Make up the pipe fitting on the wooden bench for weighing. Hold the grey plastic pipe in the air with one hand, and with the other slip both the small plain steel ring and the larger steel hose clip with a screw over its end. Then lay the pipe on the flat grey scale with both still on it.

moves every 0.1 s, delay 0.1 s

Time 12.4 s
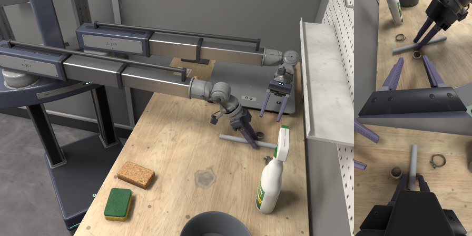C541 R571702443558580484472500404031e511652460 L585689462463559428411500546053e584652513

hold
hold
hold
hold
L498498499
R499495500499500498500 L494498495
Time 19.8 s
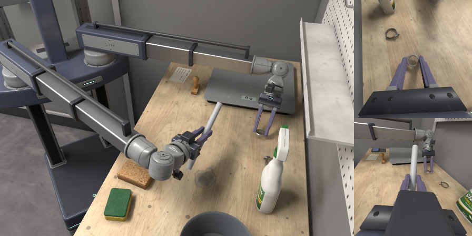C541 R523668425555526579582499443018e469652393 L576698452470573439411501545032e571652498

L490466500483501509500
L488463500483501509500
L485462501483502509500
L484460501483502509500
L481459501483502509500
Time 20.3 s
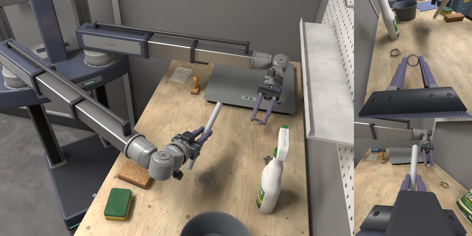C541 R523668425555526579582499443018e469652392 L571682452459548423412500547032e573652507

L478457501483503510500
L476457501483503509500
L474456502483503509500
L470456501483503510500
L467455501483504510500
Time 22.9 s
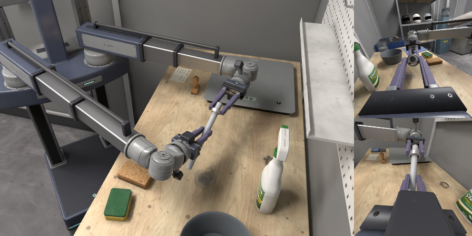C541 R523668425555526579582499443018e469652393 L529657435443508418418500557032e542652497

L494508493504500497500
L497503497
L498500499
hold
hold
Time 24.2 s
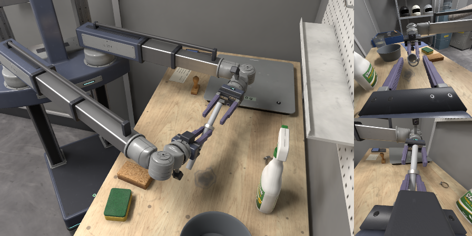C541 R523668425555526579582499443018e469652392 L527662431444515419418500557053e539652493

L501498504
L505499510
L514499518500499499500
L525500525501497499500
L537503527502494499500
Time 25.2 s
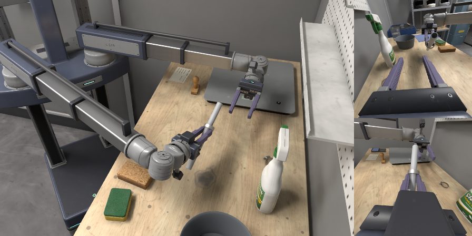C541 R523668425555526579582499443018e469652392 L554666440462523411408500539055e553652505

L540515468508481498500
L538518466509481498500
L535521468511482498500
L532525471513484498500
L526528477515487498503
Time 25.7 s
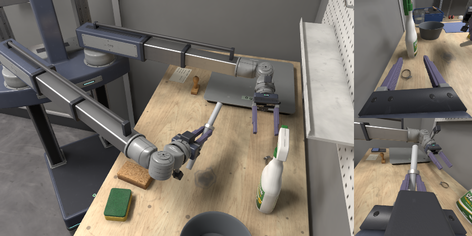C541 R523668425555526579582499443018e469652393 L573676425490537408401499510057e556652495

L519530483517490499500
L511526490515494499500
L504519496512497499500
R499498501 L500511499507499500500
hold
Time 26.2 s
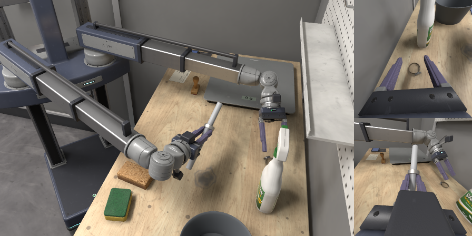C541 R523668425555526579582499443018e469652393 L581688419501558419400500498060e557652481

L499500501501500500500
hold
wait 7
L498500500502500500500
L498504500504500500500
L499511499508500500500
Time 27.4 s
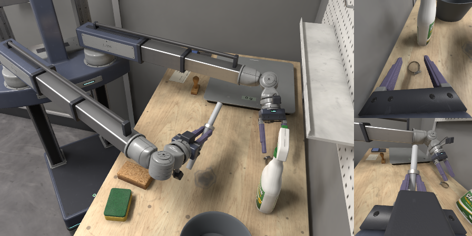C541 R523668425555526579582499443018e469652393 L580690419501560420400500498060e557652481

L499516499511500500500
L499520498514500500500
L499520499514500500500
L499516500513500500500
L499512501510500500500
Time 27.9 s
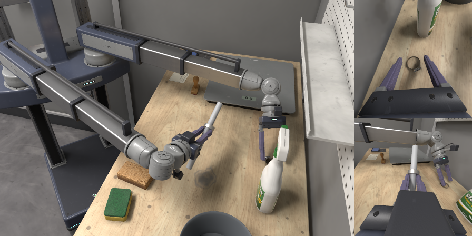C541 R523668425555526579582499443018e469652393 L581698418501574433400500498060e558652474

L499507501507500500500
L499505501505500500500
L498502501503500500500
hold
hold
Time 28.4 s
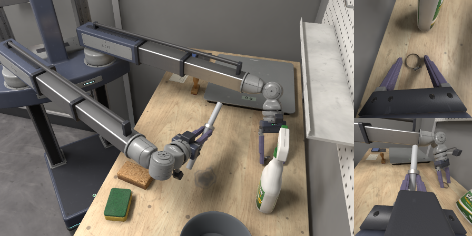C541 R523668425555526579582499443018e469652393 L581702419501580440400500498060e558652469

hold
hold
hold
L499498500500500500475
hold
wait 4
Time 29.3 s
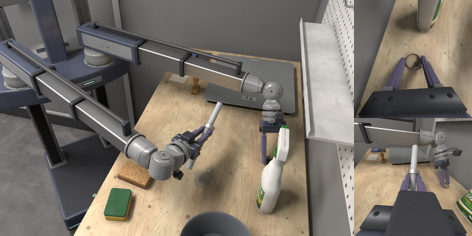C541 R523668425555526579582499443018e469652393 L580702419501580440400500498040e558652469

hold
hold
L499498501500500499496
hold
hold
L499498500
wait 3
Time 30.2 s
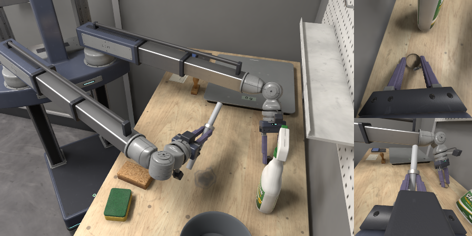C541 R523668425555526579582499443018e469652393 L581702419501580440400500498039e558652469

hold
L499497500
R498493500e500494500 L499492500e500494500
R498485500e500486500 L499484501e500486500
R498477500e500479500 L498477501e500479500
R499475501e500477500 L498475501e500477500
R499479500e500481500 L499479500e501481499
R499488500e500489500 L499487500e501489499
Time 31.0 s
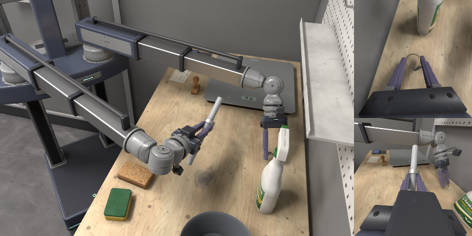C541 R523661425555526579582499443018e469643393 L581695419501580440400500498039e558643469

Re500497500 Le501497500
hold
hold
hold
R500497506500499500500 L498493501497500500500
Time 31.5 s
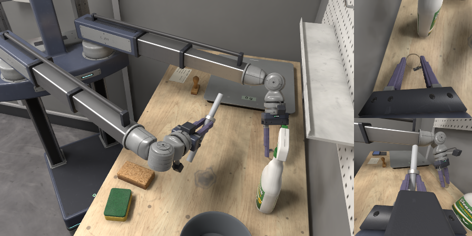C541 R523659425555526579582499443018e469643393 L581693419501580440400500498039e558643469

R502498514500498500500 L498488502494500500500
R505498526500495500500 L497481505489500500500
R507498535500493500500 L496474509484500500500
R510498543500491500500 L493468516480501500500
R511498547500491500500 L490464524479502500500
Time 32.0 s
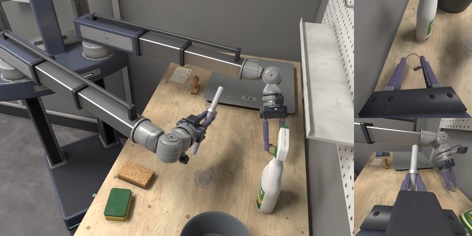C541 R525659436549526583586500449018e474642398 L580686421501570428400500498039e557642476

R512498550500490500500 L487461533479502500500
R511498550500490500500 L485461539479502500500
R511499549500490500500 L483462543481503500500
R511499549500490500500 L482464545482503500500
R512498549500490500500 L482466548484503500500
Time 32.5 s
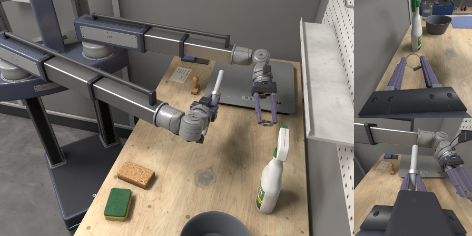C541 R532659462533526591594500466018e490642419 L573668441498540408400500502039e550642506

R512498548500490500500 L482468548485503500500
R511498545500491500500 L481470549486503501500
R509498540500492500500 L481471549487503501500
R506498530500494499500 L481472551488504501500
R504498520500496499500 L481474551489504501500
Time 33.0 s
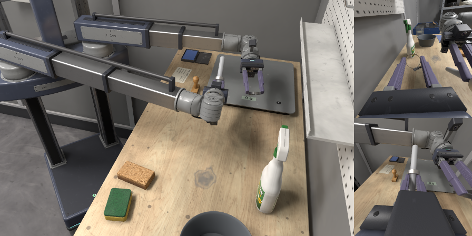C541 R538659481521526594598500479018e501642432 L565655462494520402400500506039e545642526

R501498509500498500500 L480475551489504501500
L480475550489503501500
L479475551489503501500
R499499500 L479475551490503501500
L478476551490504501500
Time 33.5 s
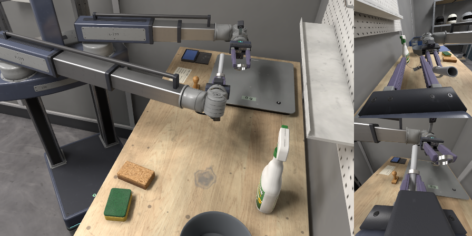C541 R538659485518526595598500481018e504642436 L556644488488502401401500512039e539642549

L477478549491504501500
L475482545493504501500
L474488537495504501500
L479497518499503500500
L486504501503502499500
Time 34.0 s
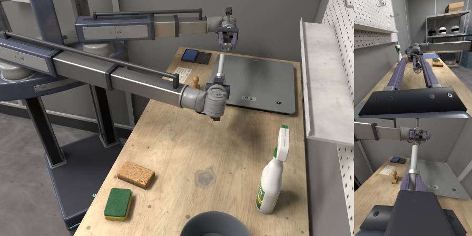C541 R538659485518526595598500481018e504642436 L545636509483490402402500517039e531642567

L494506493
hold
R499498500 L499500499
hold
hold
hold
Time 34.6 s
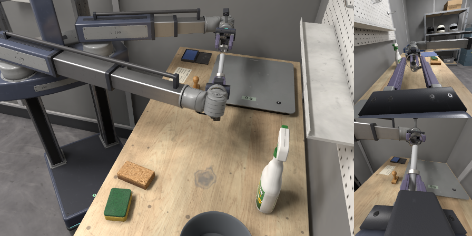C541 R538659485518526595598500481018e504642436 L543638508482493402402500518039e529642567

L499498500
hold
R499498499
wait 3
L498501496501500500500
L498505493503500500500
L497508489504500499500
L497509487505500499500
L496511484506500499500
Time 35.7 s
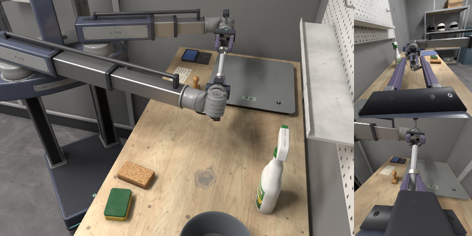C541 R538659485518526595598500481018e504642436 L542640506481496402402500519039e529642566

L495513482507500499500
L495515480508500498500
L495517480509500498500
L496516484508500498500
L497512490506500499500
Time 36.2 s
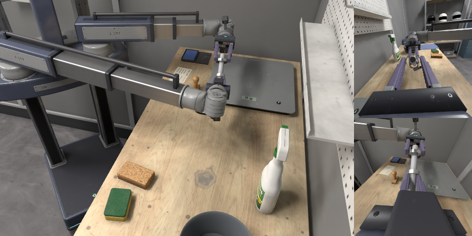C541 R538659485518526595598500481018e504642436 L541648496481509402402500519039e527642557

L498506495
hold
hold
hold
L499498500500500500521
hold
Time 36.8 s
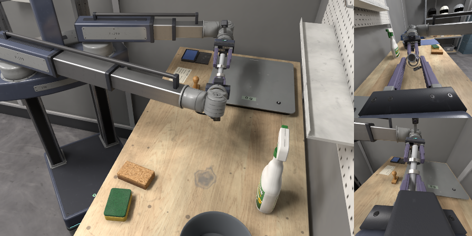C541 R538659485518526595598500481018e504642436 L540651494481513403402500519039e526642556

hold
hold
L499499500
hold
L499499501
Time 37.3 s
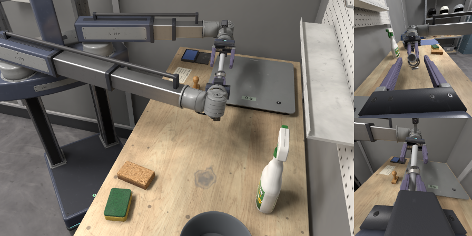C541 R538659485518526595598500481018e504642436 L540651494481513403402500519060e526642556

L500499507
R499499501 L501499515500499499500
R503499509500503500500 L501502528502498499500
R508500519499506500500 L499507539504497499500
R514502533498510500500 L495513547507495499500
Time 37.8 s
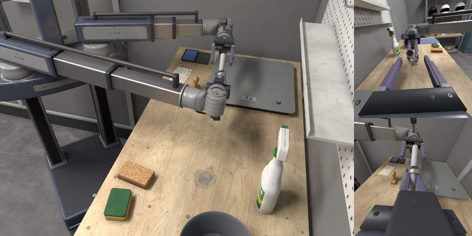C541 R539659487520526594598500479018e504642437 L541652502483515403401500517060e526642560

R519503542498513500500 L490518549509493499500
R521504548498516501500 L485522547511491499500
R522504550497517501500 L481526544513489499500
R523505550497516501500 L479529540515488499500
R524505550497516501500 L477530538516488500500
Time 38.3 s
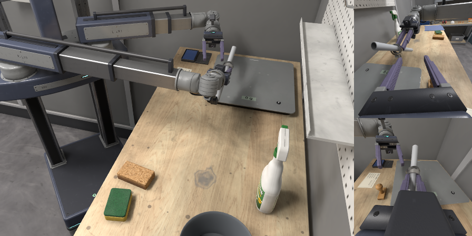C541 R549662508541531586590500457018e500642459 L535662525498532405400500503060e514642578

R524505549497517501500 L476530535516488501500
R523506549497517502500 L476529532516487502500
R523506549497517502500 L476528529515488502500
R524507549497516503500 L478524525514489502500
R525508549497517503500 L483519518511491502500
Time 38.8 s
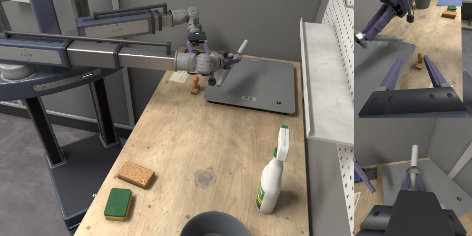C541 R561665533561536570575500434018e498642489 L524677541515554417402500482060e492642585

R525509548496517504500 L488512511508494502500
R525511547496517504500 L494506505
R525513545496517506500 L497502502
R526517541495516508500
R525522533494515510500
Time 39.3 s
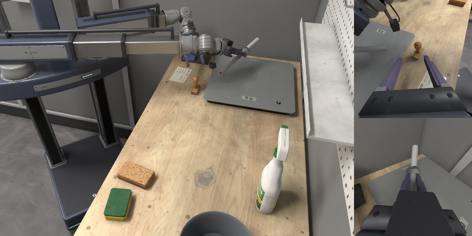C541 R574671556575546548554500416018e501642521 L520681546520562424403500475060e484642585

R519528511492510514500
R511531488491505516500
R503531467491502517500
R498527460492500516500
R495520462495500513500
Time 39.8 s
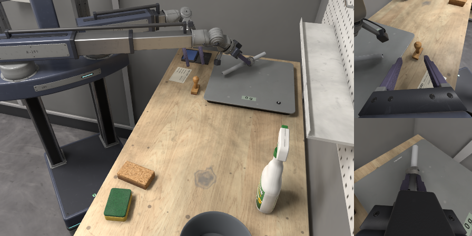C541 R581687553564570530543499410018e515642532 L520682546519562424403500475060e484642585

R496512466497500508500
R499507471498500505500
R504504474498500504500
R507504477498500504500
R508503478498500503500
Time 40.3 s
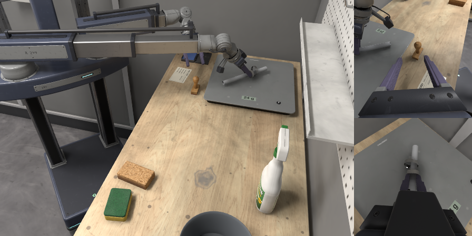C541 R581691540557577528544500410018e519642523 L520681546520562424403500475060e484642585

R508503480498500503500
R507502482
R504502488499500502500
hold
hold
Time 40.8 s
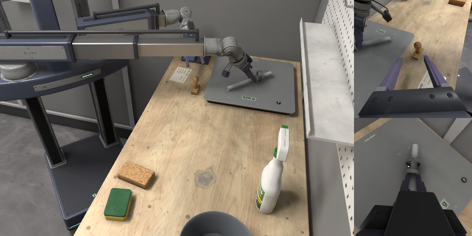C541 R584692533554580526544500410018e525642516 L520681546519562424403500475060e484642585

hold
hold
R500499499500500500500
hold
hold
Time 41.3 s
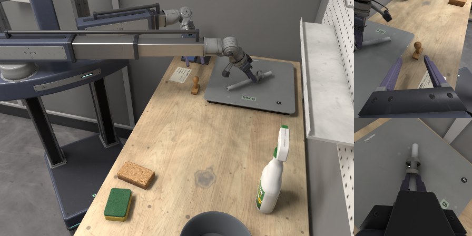C541 R584692533554580526544500410018e525642516 L520681546519562424403500475060e484642585

hold
R499499499500500500532
hold
hold
hold
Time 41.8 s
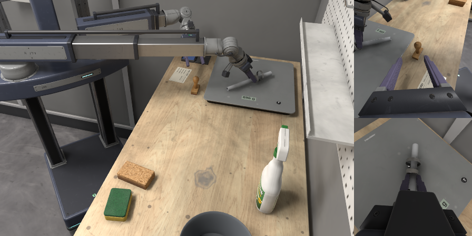C541 R584692533554580526544500410023e525642516 L520681546519562424403500475060e484642585

hold
hold
hold
R500498500
hold
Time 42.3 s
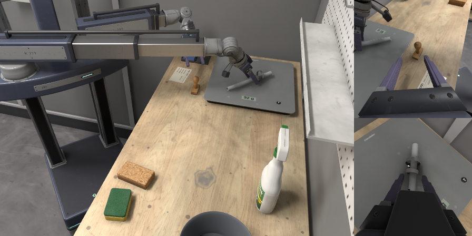C541 R584693533554580526544500410050e525642516 L520681546519562424403500475060e484642585

R499496500501500498500
R498494499502501497500
R496488497503501493500
R494481497505500489500
R491474496507499485500
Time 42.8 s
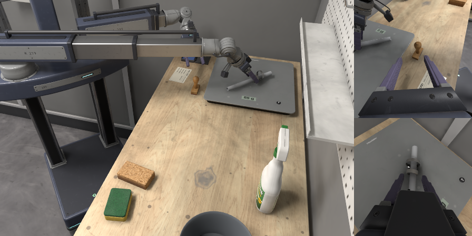C541 R584690532559576528543500410050e523642515 L520681546519562424403500475060e484642585

R490469495508500483500
R488465493509500482500
R486464493509500483500
R484464492508500483500
R484466492507500484500
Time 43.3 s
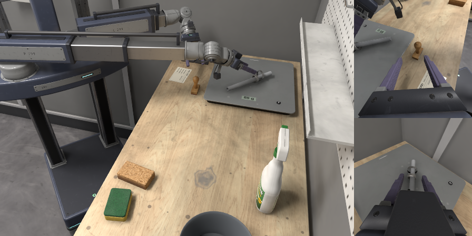C541 R578675530577552537544500410050e507642508 L520681546519562424403500475060e484642585

R487472493506500488500
R491480495505500492500
R495488497503500495500
R498494498501500498500
hold
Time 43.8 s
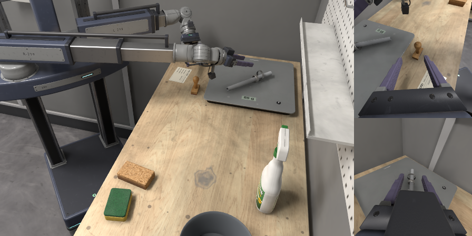C541 R574666528584537540543500410050e496642504 L520681546519562424403500475060e484642585

hold
hold
hold
hold
hold
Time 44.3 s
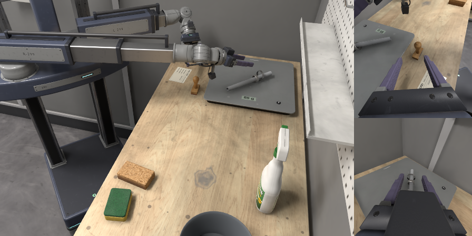C541 R574666527584537540543500410050e496642504 L520681546519562424403500475060e484642585

hold
hold
hold
hold
hold
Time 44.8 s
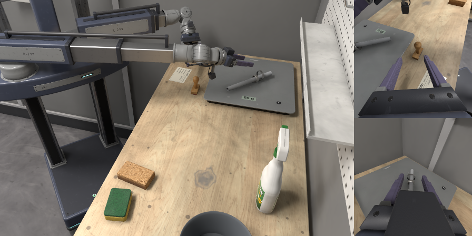C541 R574666528584537540543500410050e496642504 L520681546519562424403500475060e484642585

done
